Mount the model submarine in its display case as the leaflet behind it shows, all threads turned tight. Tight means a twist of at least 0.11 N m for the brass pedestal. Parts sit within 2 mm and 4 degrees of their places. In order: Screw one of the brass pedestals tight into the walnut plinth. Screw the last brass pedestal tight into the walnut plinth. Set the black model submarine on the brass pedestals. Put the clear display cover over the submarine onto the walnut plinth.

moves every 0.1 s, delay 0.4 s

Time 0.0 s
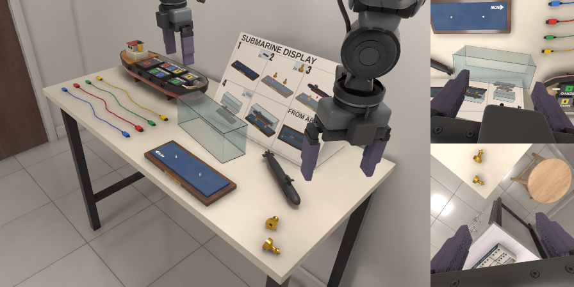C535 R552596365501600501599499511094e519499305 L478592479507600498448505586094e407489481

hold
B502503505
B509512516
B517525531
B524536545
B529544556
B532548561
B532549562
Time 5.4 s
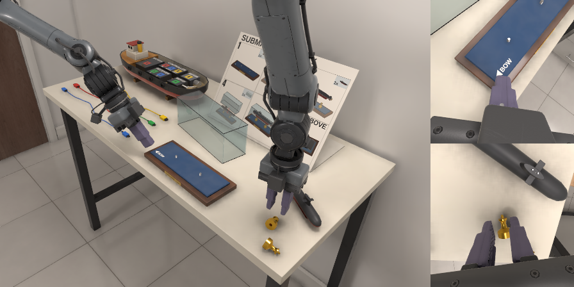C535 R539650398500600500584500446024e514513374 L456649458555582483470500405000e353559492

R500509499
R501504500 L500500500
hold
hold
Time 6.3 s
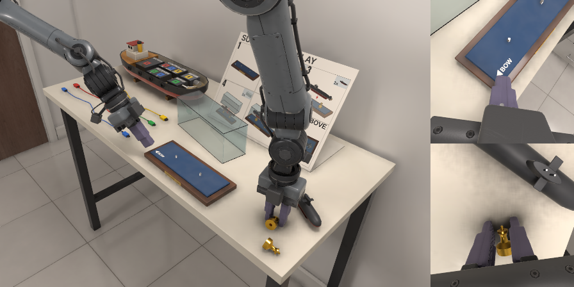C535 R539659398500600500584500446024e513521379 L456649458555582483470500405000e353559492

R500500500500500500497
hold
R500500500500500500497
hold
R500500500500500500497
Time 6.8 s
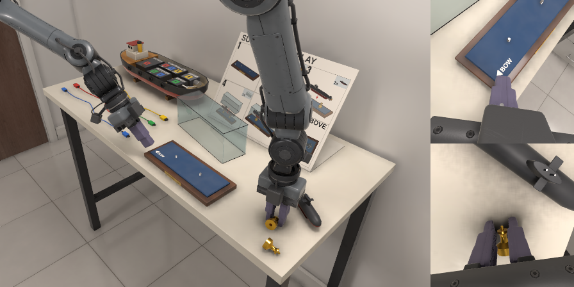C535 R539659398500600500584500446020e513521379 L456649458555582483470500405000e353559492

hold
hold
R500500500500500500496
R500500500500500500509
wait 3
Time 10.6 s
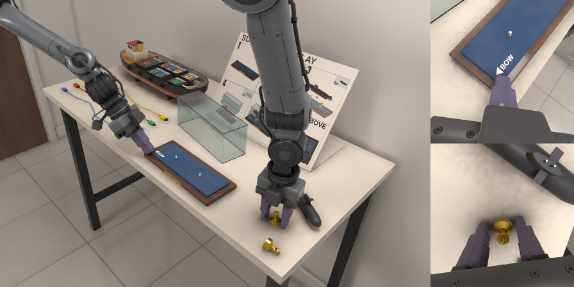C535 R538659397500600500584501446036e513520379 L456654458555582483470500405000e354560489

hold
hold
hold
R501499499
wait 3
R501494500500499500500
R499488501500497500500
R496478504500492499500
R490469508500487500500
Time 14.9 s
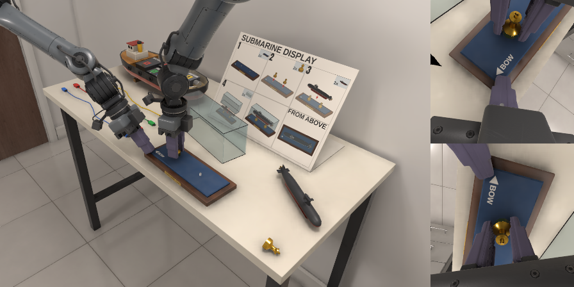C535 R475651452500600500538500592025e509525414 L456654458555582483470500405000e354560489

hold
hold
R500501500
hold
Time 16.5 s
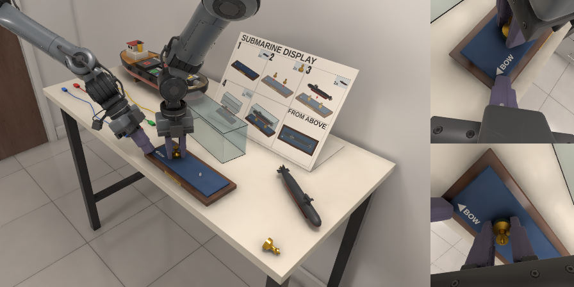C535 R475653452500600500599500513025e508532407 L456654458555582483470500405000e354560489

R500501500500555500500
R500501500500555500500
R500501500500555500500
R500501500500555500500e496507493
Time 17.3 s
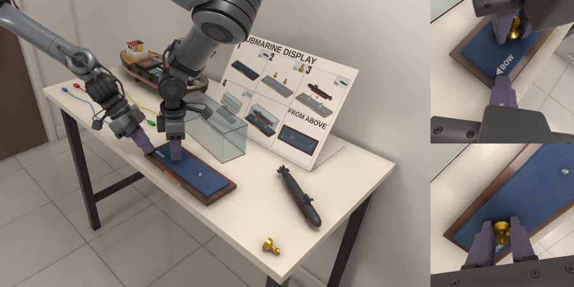C535 R475653452500600500504500400025e505539398 L456654458555582483470500405000e354560489

R500501500500555500500e496507494
R500501500500555500500
R500501500500555500500
R500501500500554500500
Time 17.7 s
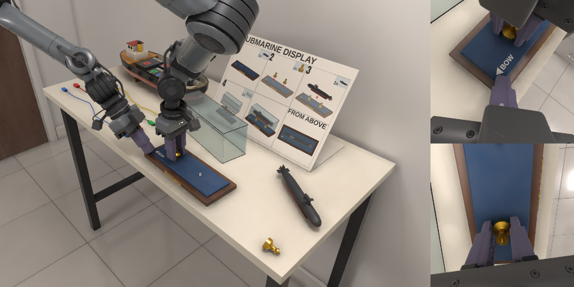C535 R475653452500600500429500430025e503542395 L456654458555582483470500405000e354560489

R500501500500553500500
R500501500500548500500
R500501500500539500510
R500501500500523500509
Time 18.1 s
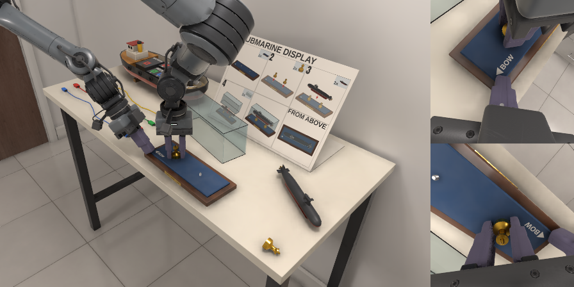C535 R475653452500600500400500505025e501546392 L456654458555582483470500405000e354560489

R500501500500508500500
hold
R500501500500500500500
R500501499
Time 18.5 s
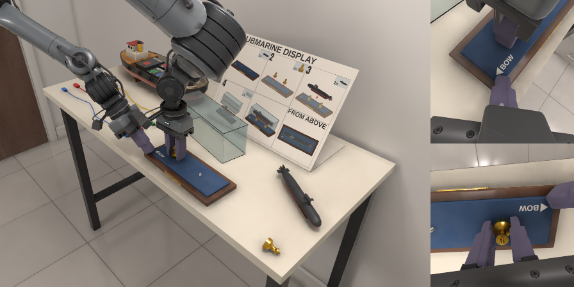C535 R475653452500600500428500569025e498549388 L456654458555582483470500405000e354560489

hold
hold
hold
hold
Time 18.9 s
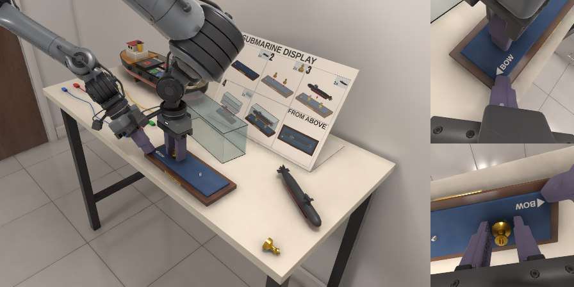C535 R475653452500600500433500574034e497550388 L456654458555582483470500405000e354560489

hold
R502500500
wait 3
R500499499500483500500e505494504
R500499499500466500500
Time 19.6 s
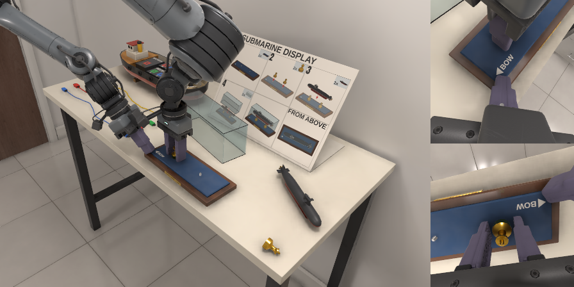C535 R475653452500600500433500574034e497550388 L456654458555582483470500405000e354560489

R502500500500455500500
R501500500500449500500
R500500500500446500500
R500500499500445500500
R501500499500445500500
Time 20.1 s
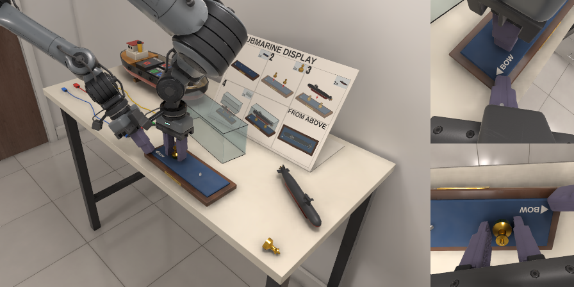C535 R475653452500600500417500555034e499548389 L456654458555582483470500405000e354560489

R501499500500445500500e507490510
R500500500500445500500
R501500500500446500500
R500500499500446500500
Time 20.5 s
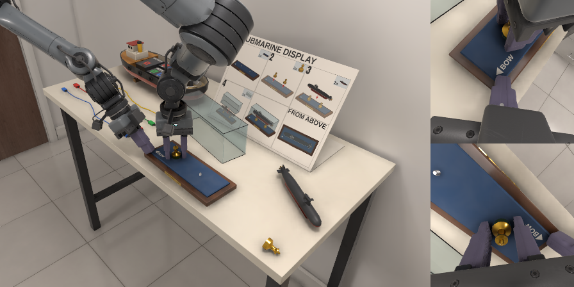C535 R475653452500600500402500478034e501545393 L456654458555582483470500405000e354560489

R501499499500445500500
R500500499500445500500e505490510
R500500500500445500500
R501499500500446500500
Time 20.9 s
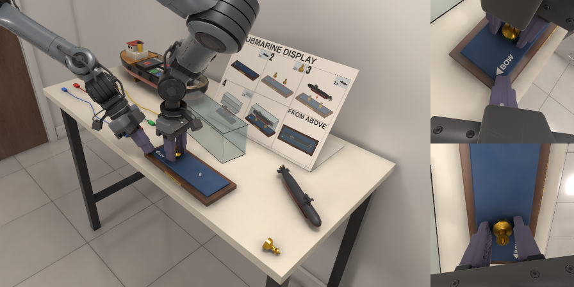C535 R475653452500600500450500413034e504541396 L456654458555582483470500405000e354560489

R501499499500446500500
R500500499500445500500
R500500500500445500500
R501500500500445500500
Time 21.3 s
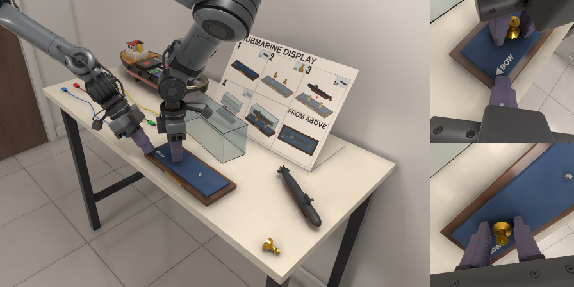C535 R475653452500600500531500405034e506537401 L456654458555582483470500405000e354560489

R501500499500446500500e503490512
R501500499500446500500
R501500500500445500500
R500500499500445500500
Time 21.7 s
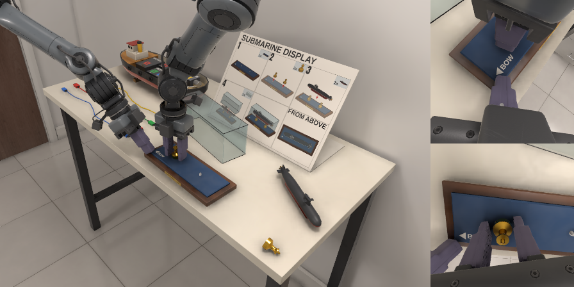C535 R475653452500600500591500459034e507534404 L456654458555582483470500405000e354560489

R501499500500447500500
R501499499500453500500
R501500500500461500466
R500500499500477500500
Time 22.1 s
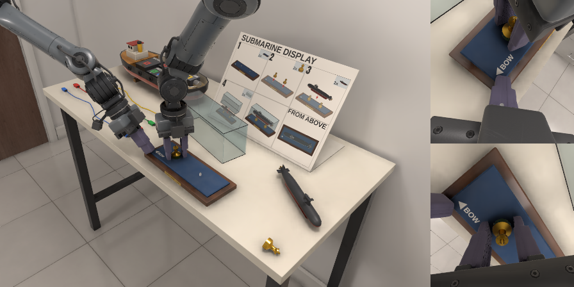C535 R475653452500600500592500540034e508530409 L456654458555582483470500405000e354560489

hold
hold
R501500500500504500500
R501500499500518500500
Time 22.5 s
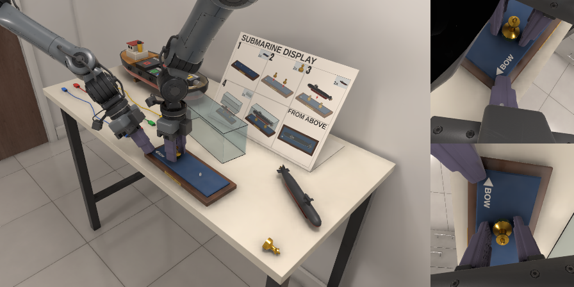C535 R475653452500600500543500590034e508527413 L456654458555582483470500405000e354560489

R501500500500533500500e500504495
R501500500500545500500
R501500500500552500500
R500500500500554500500
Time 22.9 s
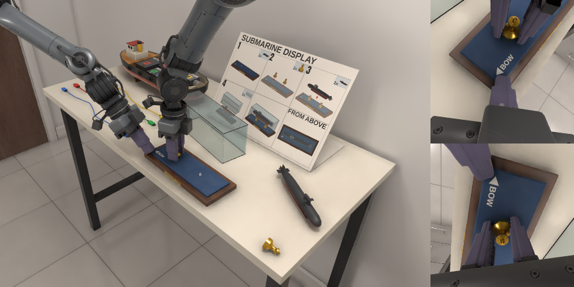C535 R475653452500600500539500592025e508527413 L456654458555582483470500405000e354560489

R500500500500554500500
R500500500500554500500
R500500500500555500500
R500500500500555500500e498506492
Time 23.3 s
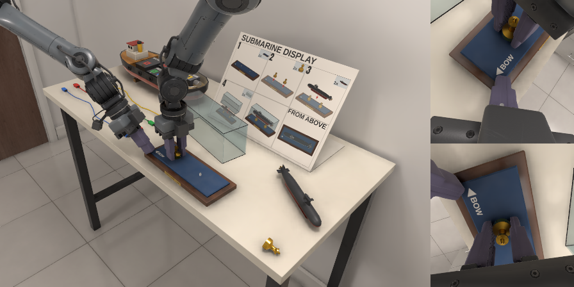C535 R475653452500600500586500551025e508530410 L456654458555582483470500405000e354560489

R500500500500554500500
R500500500500554500500
R500500500500555500500
R500500500500555500500
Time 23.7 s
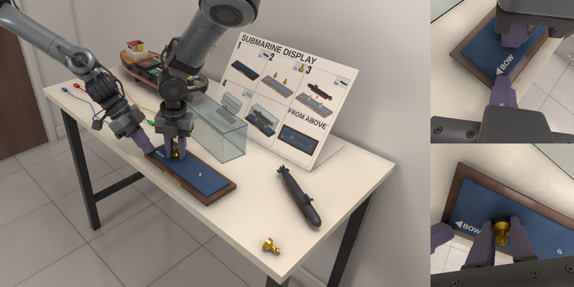C535 R475653452500600500596500471025e507534405 L456654458555582483470500405000e354560489

R500500500500554500500
R500500500500554500500
R500500500500555500500e497506493
R500500500500555500500
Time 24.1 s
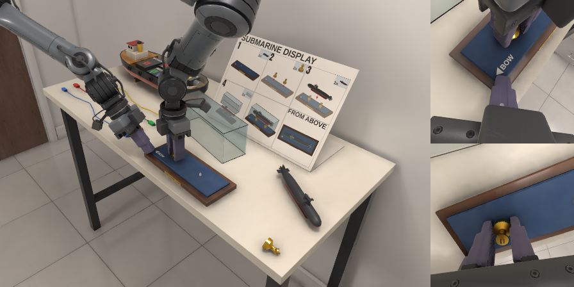C535 R475653452500600500544500410025e506537401 L456654458555582483470500405000e354560489

R501500500500554500500
R501500500500554500500
R501500500500555500500
R501500500500555500500
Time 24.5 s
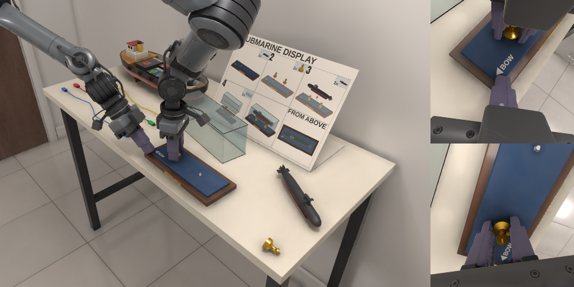C535 R475653452500600500463500407025e504540397 L456654458555582483470500405000e354560489

R501500500500554500500e495506494
R501500500500554500500
R501500500500554500500
R501500500500548500500
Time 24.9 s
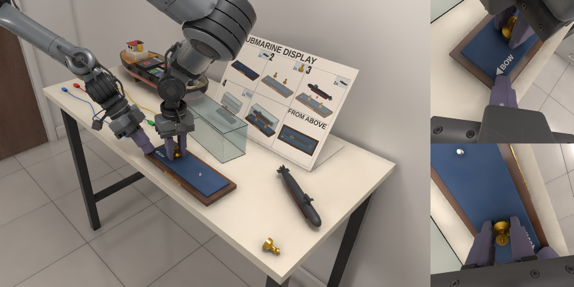C535 R475653452500600500406500465025e502544393 L456654458555582483470500405000e354560489

R501500500500539500510
R501500500500523500509
R501500500500508500500
hold
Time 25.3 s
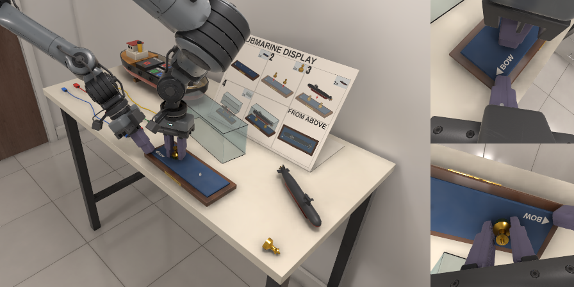C535 R475653452500600500410500544025e499547390 L456654458555582483470500405000e354560489

hold
hold
hold
hold
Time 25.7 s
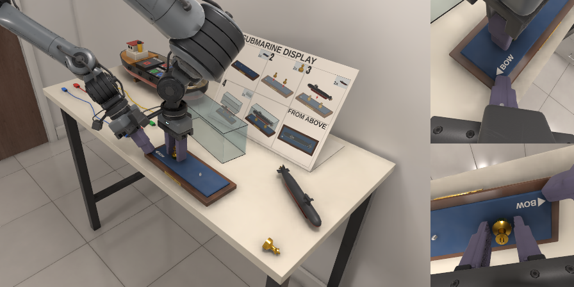C535 R476653452500600500433500574035e497549388 L456654458555582483470500405000e354560489

R500500499500483500500
R500500499500466500500
R501500500500455500500e508491509
R501500500500448500500
R501499500500446500500
R500500499500446500500
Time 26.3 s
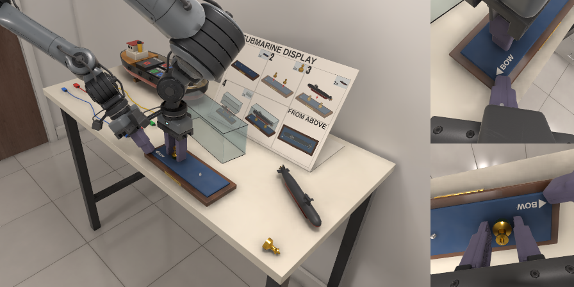C535 R475653452500600500426500567034e498549388 L456654458555582483470500405000e354560489

R501500499500445500500
R501500499500445500500
R501500500500446500500e506490510
R500500500500446500500
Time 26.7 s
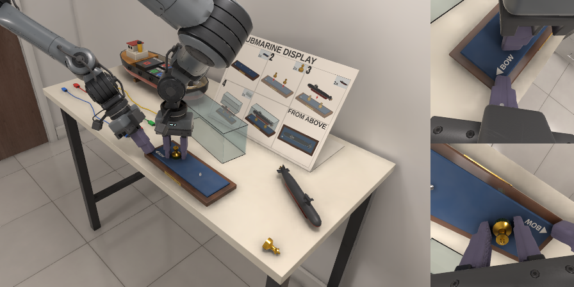C535 R475653452500600500400500499034e501545392 L456654458555582483470500405000e354560489

R500499500500445500500
R500500499500445500500
R501500499500445500500
R501500499500445500500
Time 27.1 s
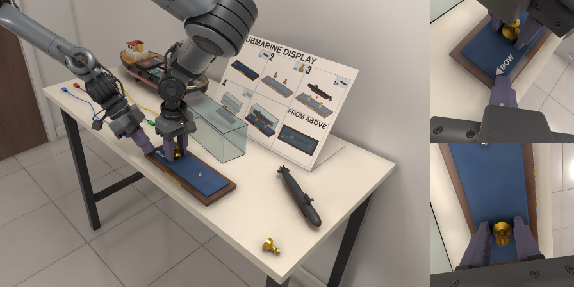C535 R475653452500600500433500425034e503542396 L456654458555582483470500405000e354560489

R500500500500445500500e505491510
R500500500500446500500
R500499500500446500500
R500499499500445500500
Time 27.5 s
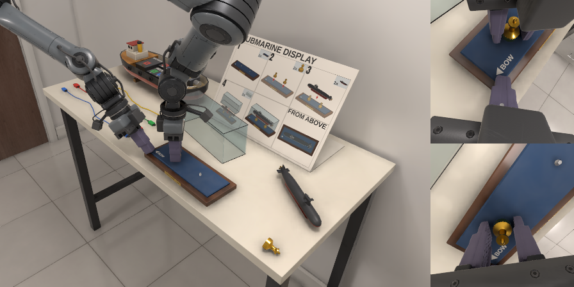C535 R475653452500600500511500401034e505538399 L456654458555582483470500405000e354560489

R501500499500445500500
R501500499500446500500e503490511
R501500500500445500500
R501500500500445500500
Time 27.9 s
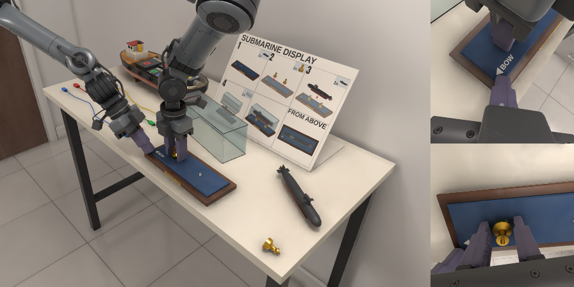C535 R475653452500600500580500441034e507535403 L456654458555582483470500405000e354560489

R500500499500445500500
R500500499500446500500
R501500499499452500500
R501500500500462500466
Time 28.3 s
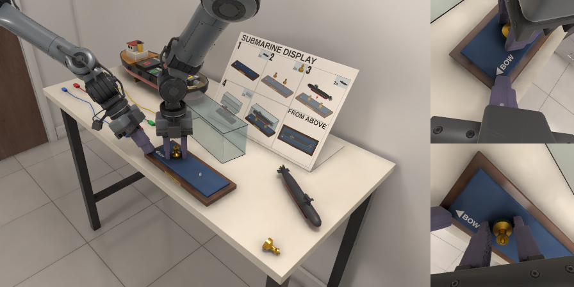C535 R475653452500600500598500520034e508531408 L456654458555582483470500405000e354560489

R501500500500478500500
hold
R500499500500500500500
R500499500500504500500
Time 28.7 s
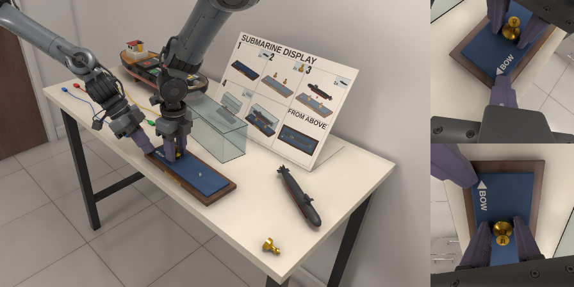C535 R475653452500600500555500584034e508528413 L456654458555582483470500405000e354560489

R500500500500518500500e500501498
R500500500500533500500
R500500500500544500500
R500500500500551500500
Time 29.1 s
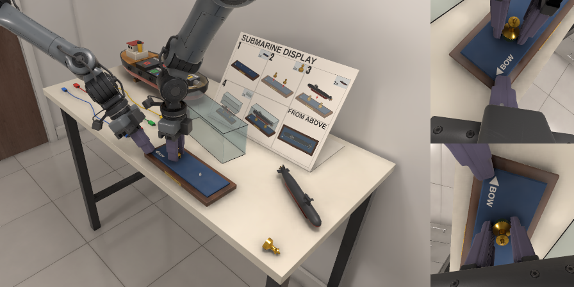C535 R475653452500600500538500593025e508527414 L456654458555582483470500405000e354560489

R500500500500554500500
R500500500500555500500
R500500500500555500500
R500500500501554500500e499505491
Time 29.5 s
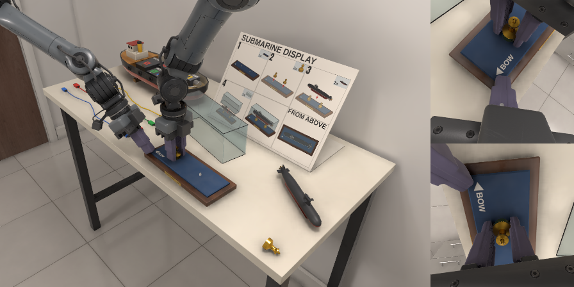C535 R475653452500600500574500568025e508529411 L456654458555582483470500405000e354560489

R500500500501554500500
R500500500500554500500
R500500500500555500500
R500500500500555500500
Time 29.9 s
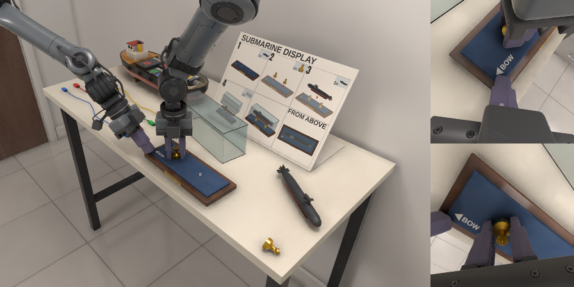C535 R475653452500600500600500491025e507533406 L456654458555582483470500405000e354560489

R500500500500554500500
R501500500500554500500
R501500500500555500500
R501500500500555500500e497506493
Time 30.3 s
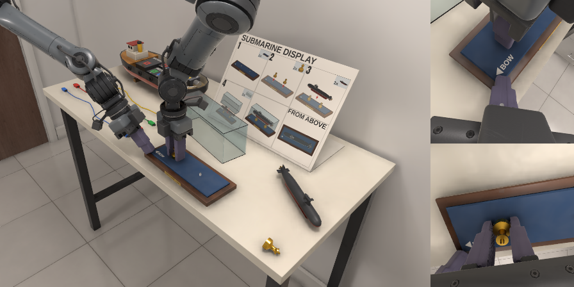C535 R475653452500600500561500421025e506536402 L456654458555582483470500405000e354560489

R501500500500554500500
R501500500500554500500
R501500500500555500500
R501500500500555500500
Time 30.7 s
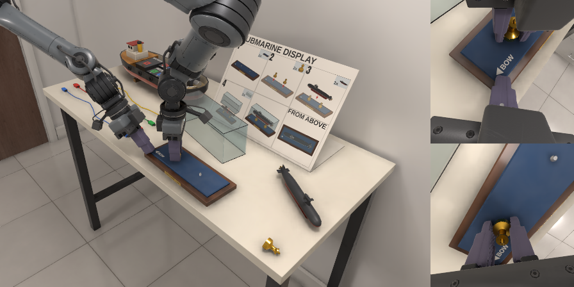C535 R475653452500600500483500401025e504540398 L456654458555582483470500405000e354560489

R501500500500555500500
R501500500500554500500e495506493
R501500500500554500500
R501500500500553500500
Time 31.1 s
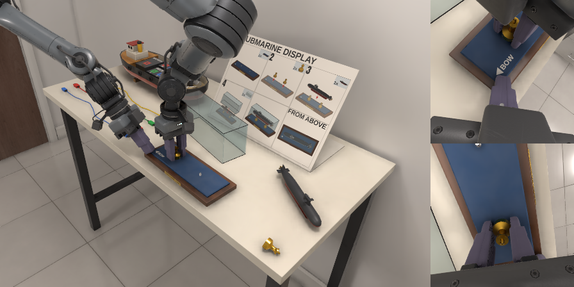C535 R475653452500600500416500446025e502543394 L456654458555582483470500405000e354560489

R501500500500548500500
R501500500500539500510
R501500500500523500509
R501500500500508500500
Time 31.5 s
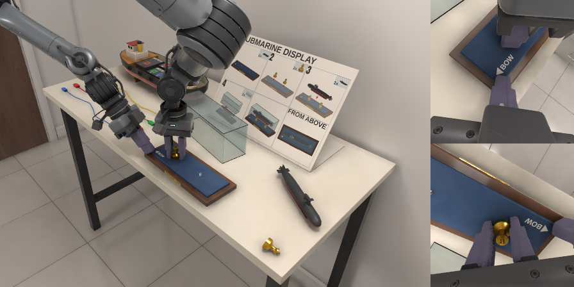C535 R475653452500600500403500525025e499547391 L456654458555582483470500405000e354560489

hold
R500500499500500500500
hold
hold
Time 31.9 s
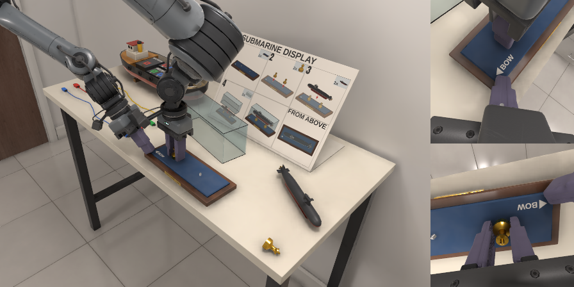C535 R475653452500600500432500573027e497550388 L456654458555582483470500405000e354560489

R500500499
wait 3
R501500499500483500500e505495504
R501500499500466500500
R501499500500455500500
R500499500500448500500
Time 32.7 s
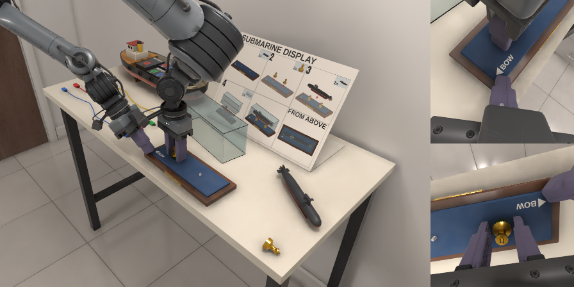C535 R475653452500600500433500574034e497550388 L456654458555582483470500405000e354560489

R500500500500446500500
R500500499500446500500
R501500499500445500500e507490509
R501500500500445500500
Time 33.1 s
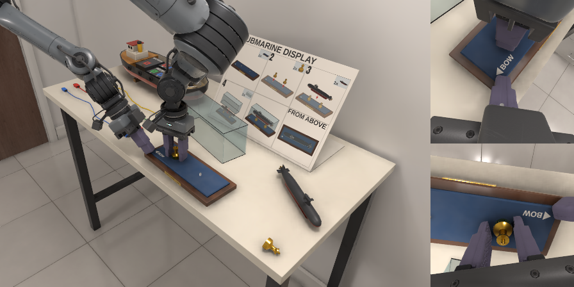C535 R475653452500600500408500539034e499547390 L456654458555582483470500405000e354560489

R501500500500445500500
R500500499500446500500
R501499499500446500500
R501499500500445500500
